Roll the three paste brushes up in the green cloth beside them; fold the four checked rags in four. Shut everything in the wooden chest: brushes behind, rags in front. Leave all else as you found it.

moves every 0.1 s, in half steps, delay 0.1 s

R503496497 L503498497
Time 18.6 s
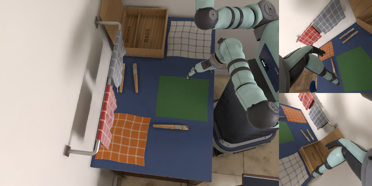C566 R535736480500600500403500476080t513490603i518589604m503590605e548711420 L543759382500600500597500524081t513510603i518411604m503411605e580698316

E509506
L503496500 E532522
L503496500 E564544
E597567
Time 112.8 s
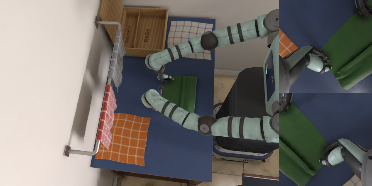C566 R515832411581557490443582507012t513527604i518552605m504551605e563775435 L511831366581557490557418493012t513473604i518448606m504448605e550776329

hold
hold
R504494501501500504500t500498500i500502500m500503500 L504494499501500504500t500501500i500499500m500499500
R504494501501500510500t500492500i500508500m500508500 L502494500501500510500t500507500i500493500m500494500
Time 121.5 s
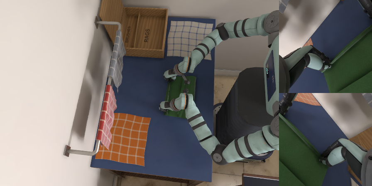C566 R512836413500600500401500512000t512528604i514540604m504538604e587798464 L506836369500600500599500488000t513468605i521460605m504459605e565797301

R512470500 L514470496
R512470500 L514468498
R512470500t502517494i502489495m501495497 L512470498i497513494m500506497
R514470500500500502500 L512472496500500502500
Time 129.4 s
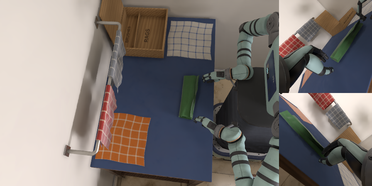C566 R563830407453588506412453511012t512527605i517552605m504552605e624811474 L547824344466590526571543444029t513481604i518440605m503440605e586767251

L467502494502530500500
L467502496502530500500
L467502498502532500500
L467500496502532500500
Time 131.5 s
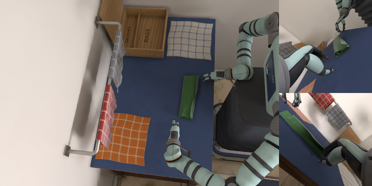C566 R563830407453588506412453511012t512527605i517552605m504552605e624811474 L517828341502588547497547412029t513481604i518440605m503440605e569772265

R496486497499500496500t500489499i500510500m500510500
R489476495499500494500t500484500i500515500m500515500
R483470494499500490500t500482500i500517500m500517500e480506482
R479468491498500488500t500482500i500518500m500518500
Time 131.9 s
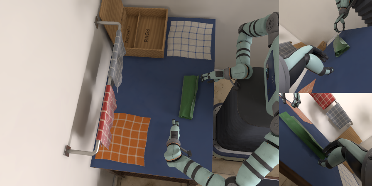C566 R561827406457590505410457511036t512515605i518564605m503564605e622812471 L517828341502588547497547412029t513481604i518440605m503440605e569772265

R476468487498500488500t500481500i500518500m500518500 L502498500
R472476485498500488500t501482499i500514500m500517500
R468484484498502488500
R465490482498502486500i500505499
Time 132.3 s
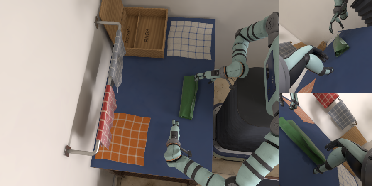C566 R555822402466594504407466512080t513493604i518585605m503586606e617815462 L517828341502588547497547412029t513481604i518440605m503440605e569772265

R463492481498502486500i500503499e466506456
R463494479498502486500t500499500e464502456
R463494479496502486500e466502456
R463494481496504486500e468500456
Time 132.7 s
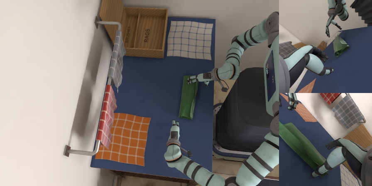C566 R547821398478597503404478514080t513489603i518589604m503589605e610816452 L517828341502588547497547412029t513481604i518440605m503440605e569772265

R463494483498504488500
R463496481498502488500
R465498482496502486500
R466504484496502488500
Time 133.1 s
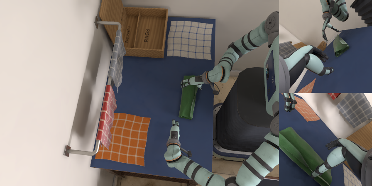C566 R538821393489599502402488517080t513489603i518589604m503589605e603815441 L517828341502588547497547412029t513481604i518440605m503440605e569772265

R466510486499500490500e466486484
R468514488499500490500e460480501
R472516489497500492500e459476511
R481512494497500494500e468478514
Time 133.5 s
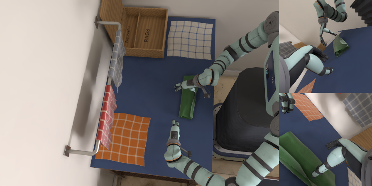C566 R530825389498600501402498517080t513489603i518589604m503589605e595811440 L517828341502588547497547412029t513481604i518440605m503440605e569772264

R490506497e477484511
Re487490506
R502498502500500500500
hold
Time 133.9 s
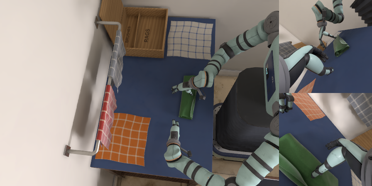C566 R529826389500600500402500518080t513489603i518589604m503589605e592809441 L517828341502588547497547412029t513481604i518440605m503440605e569772264

hold
R502500502
R502506502e490492513
R502510502e486488520
R504512501e490490515
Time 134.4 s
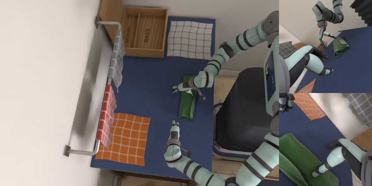C566 R529827389500600501402499518080t513489603i518589604m503589605e591808444 L517828341502588547497547412029t513481604i518440605m503440605e569772264

R508514501
R510512499
R514506498
R518502500
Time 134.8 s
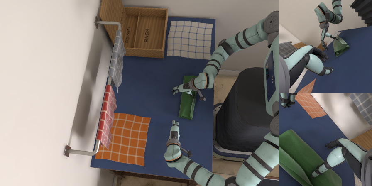C566 R530831388500600500402500518080t513489603i518589604m503589605e592809445 L517828341502588547497547412029t513481604i518440605m503440605e569772264

R518500500
R518500500
R520504499
R520506499
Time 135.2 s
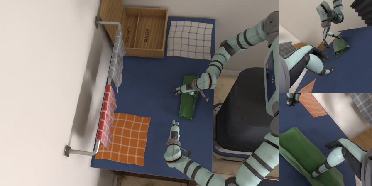C566 R534832388500600500402500517080t513489603i518589604m503589605e595810445 L517828341502588547497547412029t513481604i518440605m503440605e569772265

R518506500
R516508500
R514510498
R512510498
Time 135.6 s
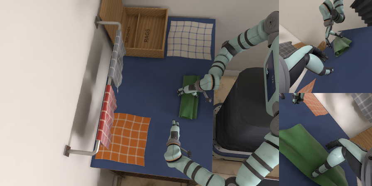C566 R537834387500600500402500518080t513489603i518589604m503589605e597812445 L517828341502588547497547412029t513481604i518440605m503440605e569772265

R508508501
R504506501
R504502501
hold
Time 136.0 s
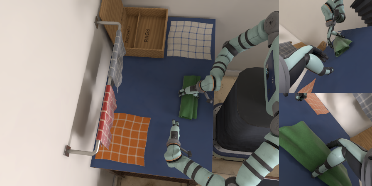C566 R538836387500600500402500517080t513489603i518589604m503589605e598812446 L517828341502588547497547412029t513481604i518440605m503440605e569772265

R502498502
hold
Rt500502501i500499501m500499500
Rt500506501i500495501m500496500
hold
Rt500505501i500493501m500496500
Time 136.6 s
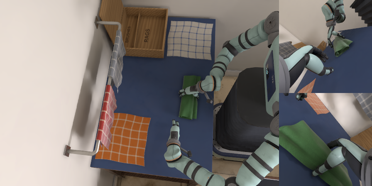C566 R538836387500600500402500517078t513494604i518585605m503586605e598812446 L517828341502588547497547412029t513481604i518440605m503440605e569772265

Rt500506500m500495500
Ri500495500
Rt500504500i500496500m500495500
Rt499505500m500495500
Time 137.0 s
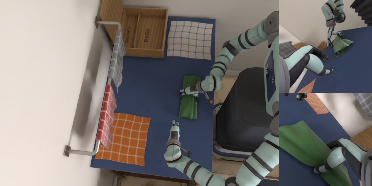C566 R538836387500600500402500518067t513500604i518579606m504581605e598812446 L517828341502588547497547412029t513481604i518440605m503440605e569772265

Rt499505500i500496500m500495500
Rt500505500i500496500m500495500
Rt500505500i500496500m500495500
Rt500505500i500496500m500495500
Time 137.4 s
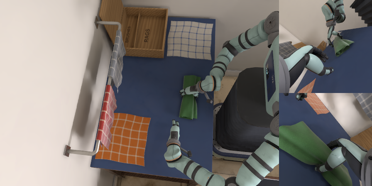C566 R538836387500600500402500517057t513505605i518575606m504575605e598812446 L517828341502588547497547412029t513481604i518440605m503440605e569772265

Rt500505500i500496500m500495500
Ri500496500m500495500
Rt500499500i500496500
Ri500496500m500495500
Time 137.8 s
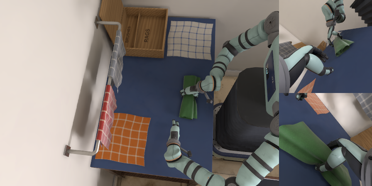C566 R538836387500600500402500517055t513505604i517572605m504573606e598812446 L517828341502588547497547412029t513481604i518440605m503440605e569772265

Ri500496500m500495500
Rt500501500i500496500m500495500
Rt500501500i500495500m500495499
Rm500494499
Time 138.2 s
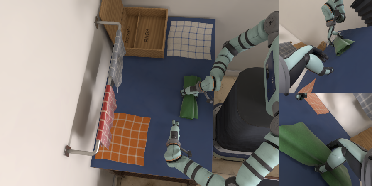C566 R538836387500600500402500517055t513501604i518569606m504570606e598812446 L517828341502588547497547412029t513481604i518440605m503440605e569772265

Ri500495500
Ri500495500m500495500
Rt500503501i500495500m500495500
Ri500495500m500495500
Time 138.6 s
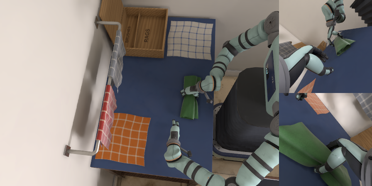C566 R538836387500600500402500517055t513499604i518566606m503567606e598812446 L517828341502588547497547412029t513481604i518440605m503440605e569772265

Rt500503500i500494499m500494499
Rt500502500i500494499m500494499
Rt500502500m500494499
Rt500504501i500499500m500499500
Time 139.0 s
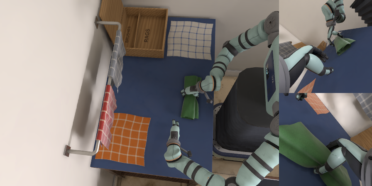C566 R538836387500600500402500517054t513497604i518564605m503564606e598812446 L517828341502588547497547412029t513481604i518440605m503440605e569772265

Rt500509501i500496499m500498499
Rt500514501i500494499m500496499
Rt500515501i500493499
hold
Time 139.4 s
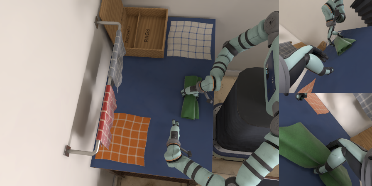C566 R538836387500600500402500517054t513498604i518564605m503565606e598812446 L517828341502588547497547412029t513481604i518440605m503440605e569772265

hold
hold
hold
hold
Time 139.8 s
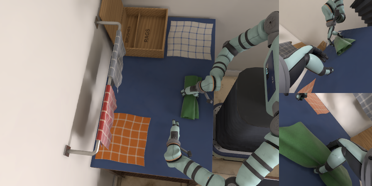C566 R538836387500600500402500517054t512498604i518565605m503565606e598812446 L517828341502588547497547412029t513481604i518440605m503440605e569772265

hold
hold
hold
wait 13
R502494502t501516501i500491499
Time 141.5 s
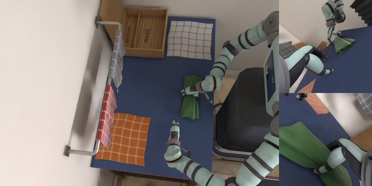C566 R538836387500600500402500517054t512498604i518565605m503565606e598812446 L517828341502588547497547412029t513481604i518440605m503440605e569772265

R502492502t501520500i500489498m500493498
R502490502i500488498
R502486502t501520500
R502484502
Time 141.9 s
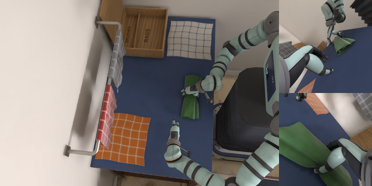C566 R538835387500600500402500517053t513499604i518564605m503565605e598812445 L517828341502588547497547412029t513481604i518440605m503440605e569772265

R500482502
R502482500
R502482500
R502482502
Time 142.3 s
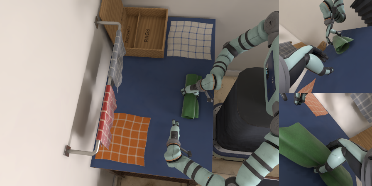C566 R538831387500600500402500517053t513499604i518564605m503565605e598813444 L517828341502588547497547412029t513481604i518440605m503440605e569772265

R502482502
R502484502
R502486502
R502488502500500498500
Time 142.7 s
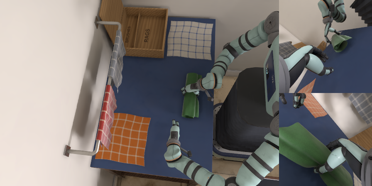C566 R538829387500600500402499517053t513499604i518564605m503565605e598813443 L517828341502588547497547412029t513481604i518440605m503440605e569772265

R502490500
hold
hold
hold
hold
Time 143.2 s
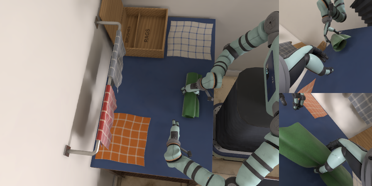C566 R538828387500600500402500517053t513499604i518564605m503565605e598813442 L517828341502588547497547412029t513481604i518440605m503440605e569772265

hold
hold
hold
hold
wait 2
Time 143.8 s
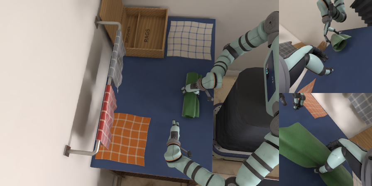C566 R538828387500600500402500517053t513499604i518564605m503565605e598813442 L517828341502588547497547412029t513481604i518440605m503440605e569772265

hold
hold
hold
hold
